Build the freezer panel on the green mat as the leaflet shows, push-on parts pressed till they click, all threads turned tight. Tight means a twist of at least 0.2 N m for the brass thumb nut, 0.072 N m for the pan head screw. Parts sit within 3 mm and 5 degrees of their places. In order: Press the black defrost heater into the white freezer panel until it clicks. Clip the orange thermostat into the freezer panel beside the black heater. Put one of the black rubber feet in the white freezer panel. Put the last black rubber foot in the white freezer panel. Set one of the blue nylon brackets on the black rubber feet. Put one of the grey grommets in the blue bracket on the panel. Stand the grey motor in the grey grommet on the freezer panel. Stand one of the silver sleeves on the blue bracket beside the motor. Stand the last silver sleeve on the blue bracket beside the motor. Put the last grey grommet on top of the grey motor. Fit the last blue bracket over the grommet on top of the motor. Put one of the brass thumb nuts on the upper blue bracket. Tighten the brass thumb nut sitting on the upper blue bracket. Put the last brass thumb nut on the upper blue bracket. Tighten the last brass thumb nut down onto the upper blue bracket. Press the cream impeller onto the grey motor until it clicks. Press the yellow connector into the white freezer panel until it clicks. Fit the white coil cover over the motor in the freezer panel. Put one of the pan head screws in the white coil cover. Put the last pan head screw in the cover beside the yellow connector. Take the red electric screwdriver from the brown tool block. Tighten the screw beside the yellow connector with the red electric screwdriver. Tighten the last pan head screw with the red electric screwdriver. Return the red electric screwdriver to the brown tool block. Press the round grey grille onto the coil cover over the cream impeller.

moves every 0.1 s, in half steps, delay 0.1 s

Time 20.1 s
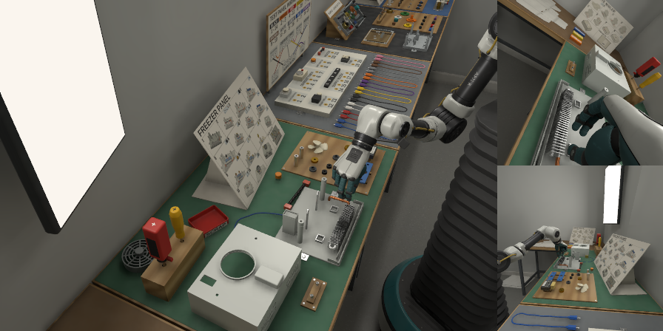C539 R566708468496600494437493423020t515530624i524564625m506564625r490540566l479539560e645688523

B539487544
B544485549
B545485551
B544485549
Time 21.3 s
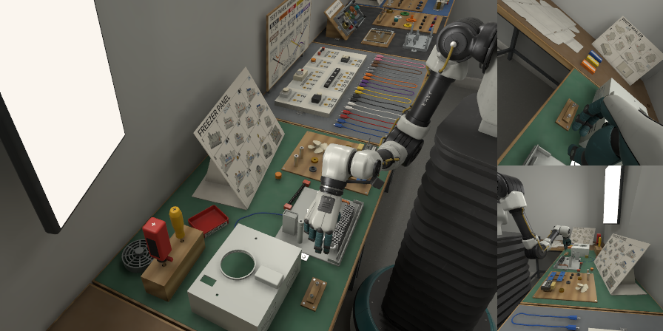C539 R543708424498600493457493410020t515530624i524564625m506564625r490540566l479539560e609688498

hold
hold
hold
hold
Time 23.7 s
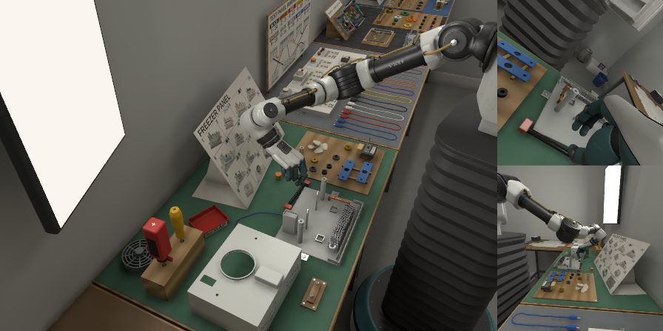C539 R529714491511599492584486447020t515530624i524564625m506564625r490540566l479539560e572656535

R504520501
hold
hold
hold
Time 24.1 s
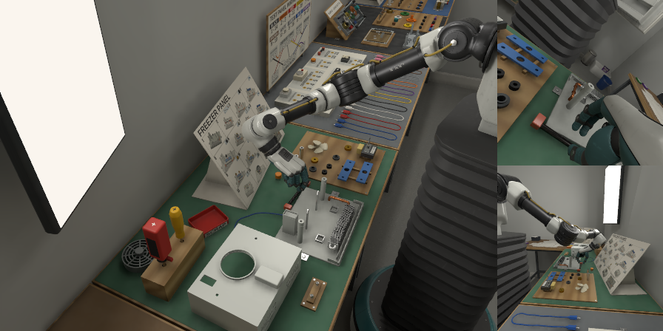C539 R529719492512599492584486448020t515530624i524564625m506564625r490540566l479539560e572658534

hold
hold
R504494498
hold
hold
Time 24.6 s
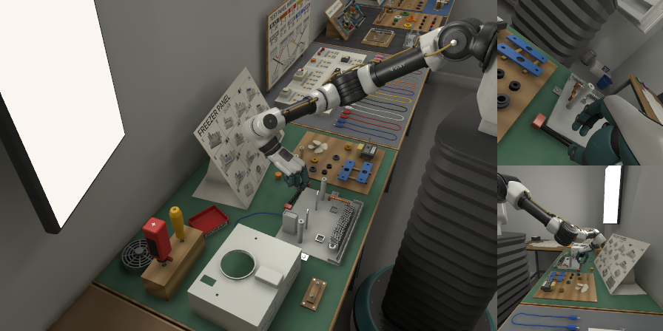C539 R529719492512599492584486448020t515530624i524564625m506564625r490540566l479539560e573658534

hold
R503512499
R503526499
R506534499
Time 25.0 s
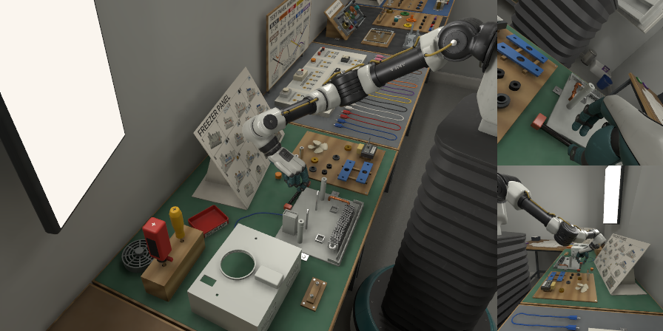C539 R529721492512599492584486448020t515530624i524564625m506564625r490540566l479539560e573659533

R504528501
R503522499
R503514499
R503506499
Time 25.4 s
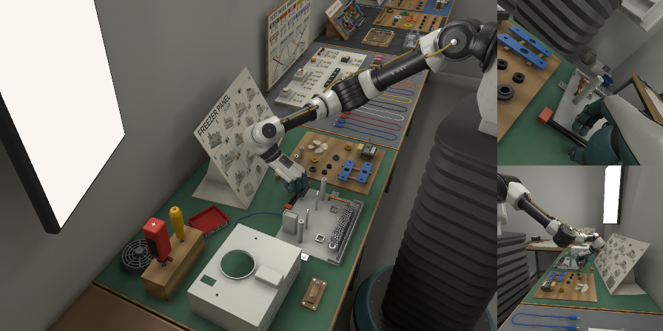C539 R530727492512599492584486448020t515530624i524564625m506564625r490540566l479539560e574662529

R503500499
hold
hold
R499500502m501501500
R495500504
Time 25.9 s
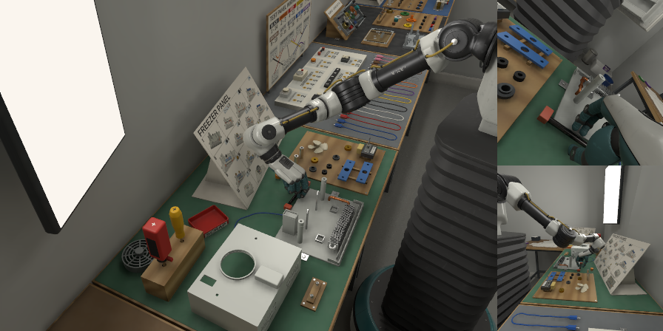C539 R530727492512599492584486448020t515530624i524564625m506564625r490540566l479539560e573662529

R493500507
R493500507502502501500
R493502507
R493502507
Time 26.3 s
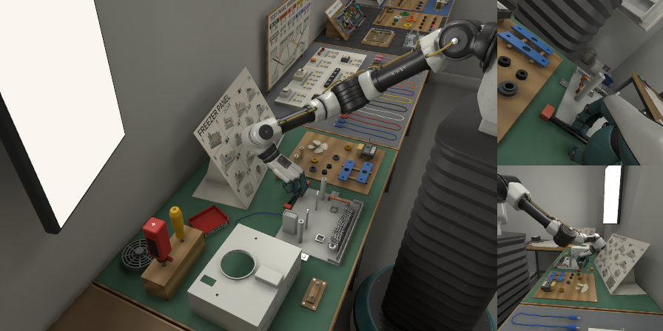C539 R528727493512599493584486447022t515529624i524567626m507565625r490540566l479539560e572661528

R495502504i499497499m499499500
R499500502i500499500
Rt500496501
Rt500495501
Rt500494501
Rt500501501i500495500m500495500
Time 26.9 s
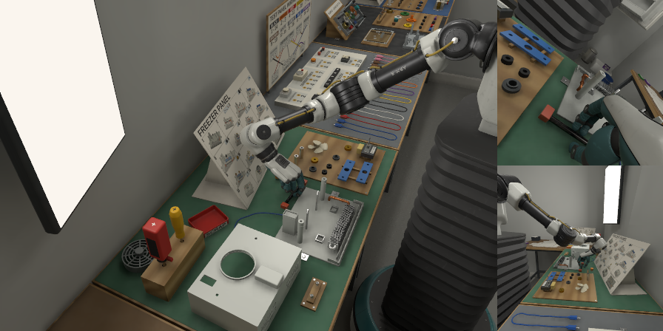C539 R527727494511599493584486447017t515533624i524564626m506564625r490540566l479539560e572661527

hold
Rt500502501i500494500m500495500
Rt500503500i500494500m500495500
Rt500504500i500494500m500495500
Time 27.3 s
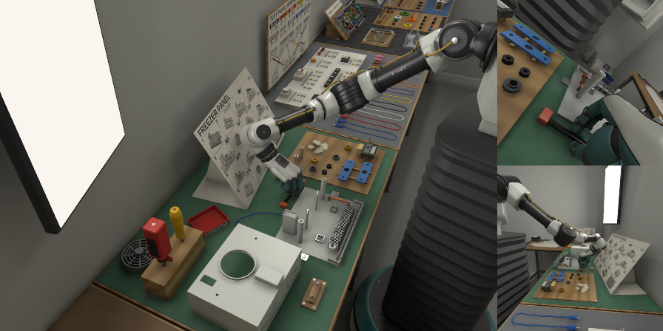C539 R526727494511599493584487447009t515535624i524558626m506559625r490540566l479539560e572661527

Rt500504500i500494500m500495500
Rt500501499i499498499m500499499
Rt500504498i499497498m500499498r500500498l500500498
Ri499498498r500500497
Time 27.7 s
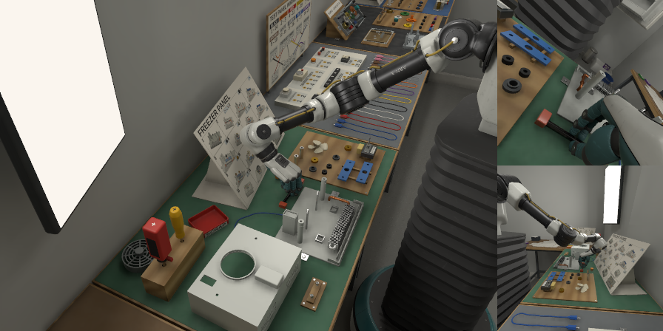C539 R527727494511599493584487447006t515535624i524555626m506556625r490540566l479539559e572661527

Rt501506499m500498500l500500497
Rr500500497
hold
Rt500505499i499497500m500498499r500501498l500501498
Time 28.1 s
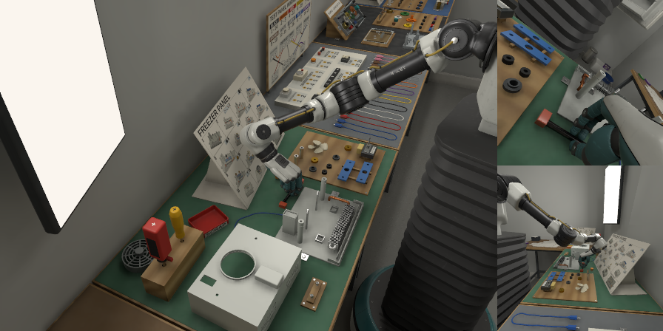C539 R526727494511599493584487447006t515535625i524556625m506556626r490540562l479539556e572661527

hold
R506494499
R504486498
R504480498
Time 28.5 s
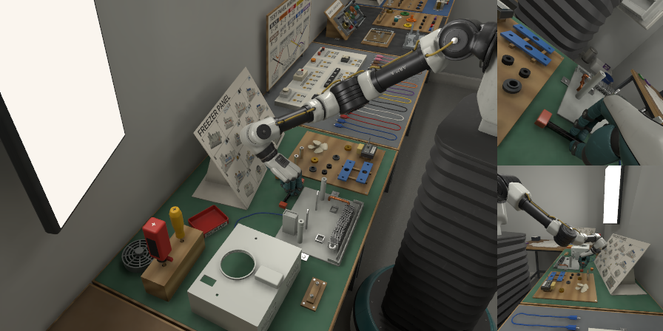C539 R527726494511599493584487447005t515535625i523555626m506556625r490541561l479540555e572661528

R503478499
R504484501t500503499i500498499m500498500r500500499
hold
Rt500502501i501498500m500496501r500499505l500499505
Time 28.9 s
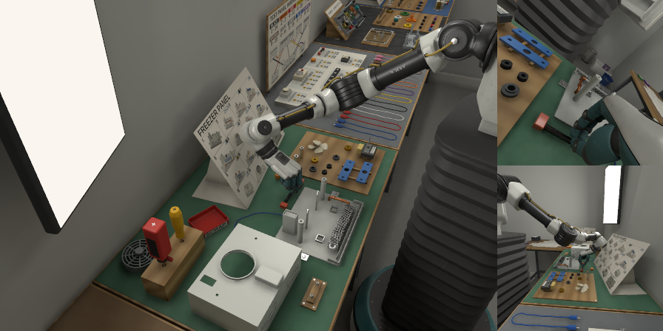C539 R527724494511599493584487447000t515540623i523552625m506554625r490541561l479540555e572660529

Rt500501501
Rt500502501
Rt500501500m500499499
Rt500498499i500502500m500502499
Rt500491500i500509501m500510500
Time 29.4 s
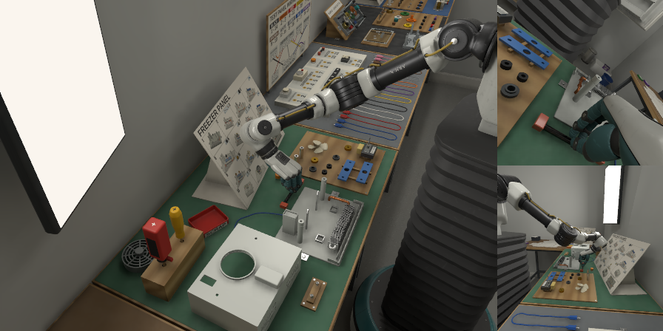C539 R527724494511599493584486447000t515541625i524551625m506551625r490540566l478539560e572660529

Rt500485500i501517500m500516500
Rt500486500i500516500m500516500
Rt500491500
Ri499504500m500504500
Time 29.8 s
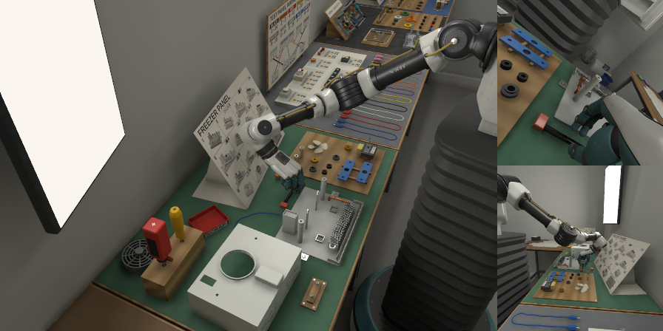C539 R527724494511599493584486447026t515527624i524567626m506567625r490540566l478539560e572660529

hold
hold
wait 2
R502494497498506499500
R501490491496512495500
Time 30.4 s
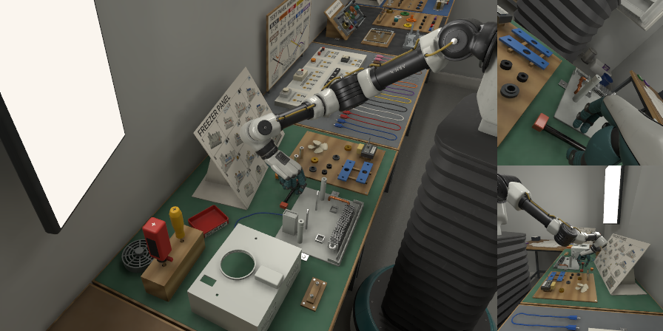C539 R527724494512599492583486446030t515524624i524569626m506569625r490540566l478539560e572660530

R501490488496516492500
R502496487493516493500
R504506491495512494500
R503512495
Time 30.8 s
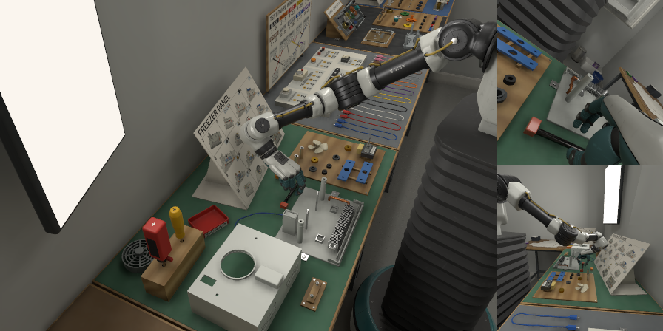C539 R527724492515598488577480439030t515524624i524569626m506569625r490540566l478539560e571659530

R508512496
R515504493
R517498493
R517496493
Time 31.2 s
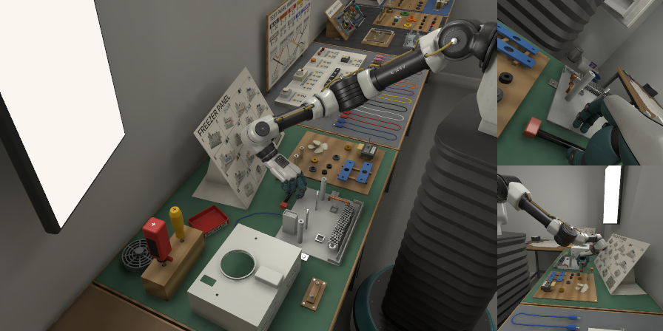C539 R529726490516598487576480439030t515524624i524569626m506569625r490540566l478539560e572660530

R516496491
R510496490
R499496484
R489496478
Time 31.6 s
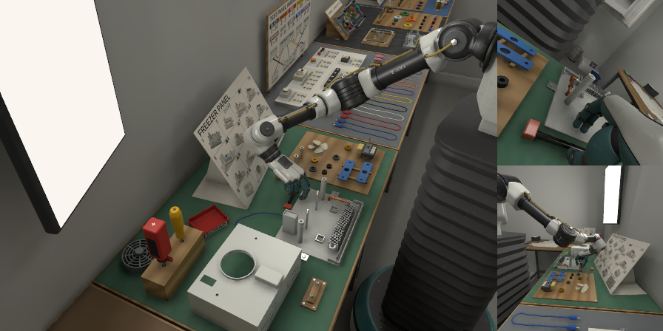C539 R530726489516598487576480439030t515524624i524569626m506569625r490540566l478539560e573661530

R481498467
R477496460
R477496452
R478496451
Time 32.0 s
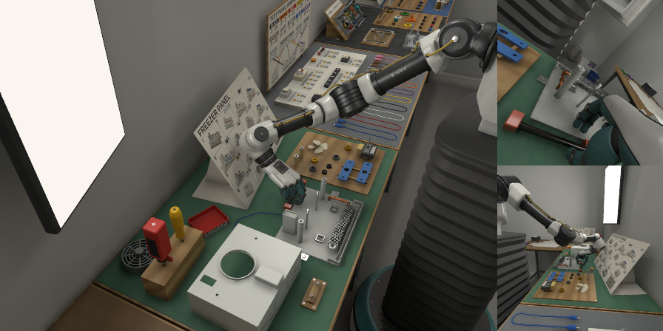C539 R525726482516598487576479439030t515524624i524569626m506569625r490540566l478539560e570662519

R487496459
R498496474
R507496490
hold
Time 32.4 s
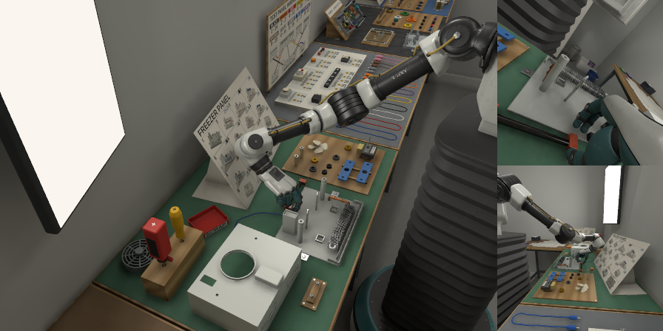C539 R523726476516598487576480439031t515523625i524569626m506569625r490540566l478539560e568661512

hold
hold
R506496499
R507496497t500503499
R507494497502500501500
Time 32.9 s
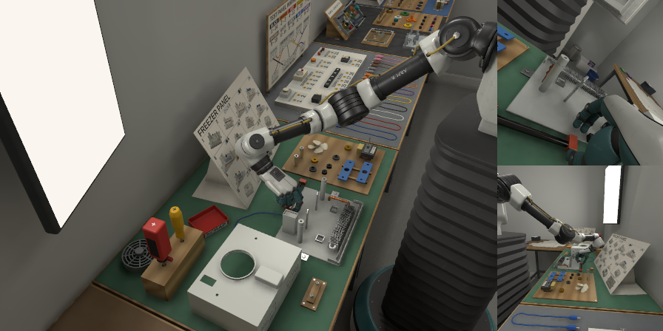C539 R524726476516598487576480439032t515522625i524569626m506569625r490540566l478539560e569661513

R509492497504500505500t500504499
R509490497505500506500t500505500
R509490497504500508500
R508490496504500508500t500506500
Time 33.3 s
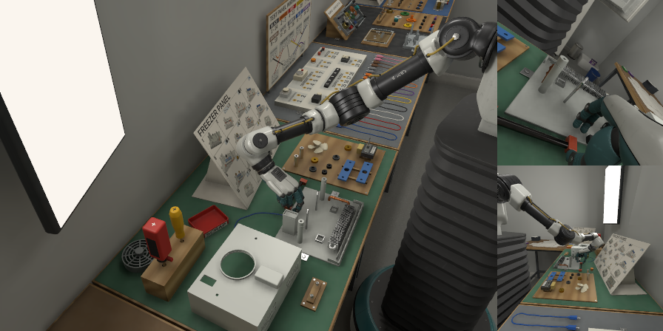C539 R524725476513599490577483438033t514521625i524569626m506569625r490540566l478539560e571663516

R509490497506500509500t501507499
R508490496507500507500t501507499
R509492497505500506500t501507499
Rt501507499
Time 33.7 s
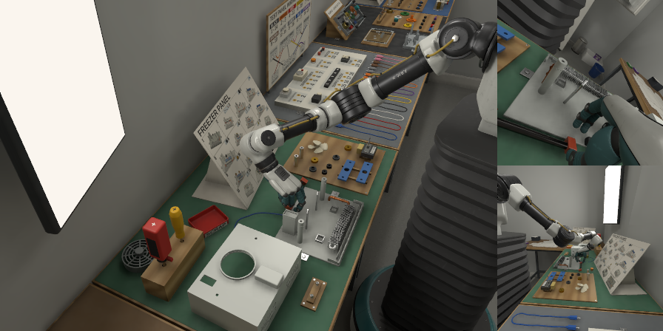C539 R525724475508599494578490438031t515523625i524569626m506569625r490540566l478539560e572664519

hold
R504498498500500500500
hold
Rt501506499
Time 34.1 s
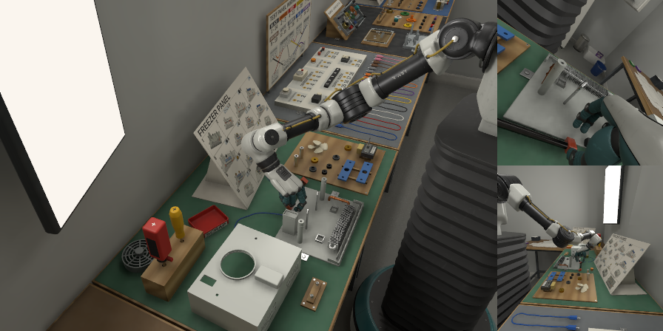C539 R525723475507600495578492438030t515524625i524569626m506569625r490540566l478539560e573664520

hold
R507498497502500501500
R511496495502500504500
R512494494505500506500
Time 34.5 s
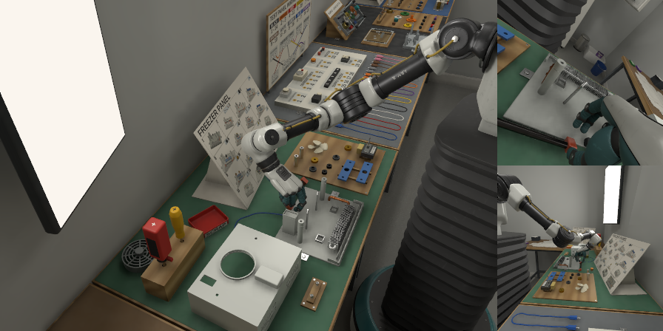C539 R525723475506600495578493438030t515525624i524569626m506569625r490540566l478539560e573664521

R512494494505500506500t501505499
R512494494505500506500
R512496494504500508500
R511496495506500509500t501503499
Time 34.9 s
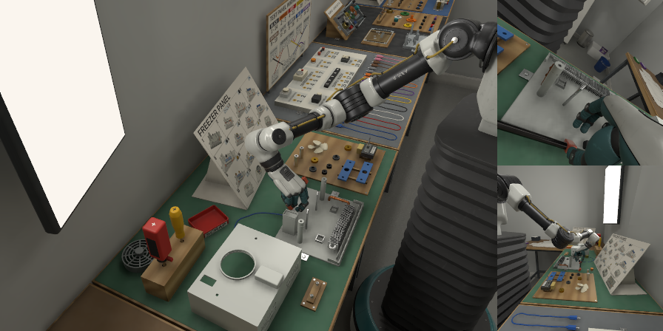C539 R527722474501600499578498438028t515526624i524569626m506569625r490540566l478539560e575666523

R511496495507500507500
R509496497
R507498497t501500500
Rt500499500
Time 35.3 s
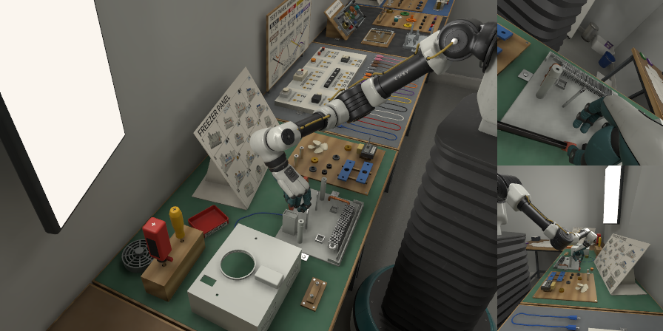C539 R528722474497600502578504438027t516528623i524569626m506569625r490540566l478539560e576666524

hold
Rt500498501
hold
Rt500499501
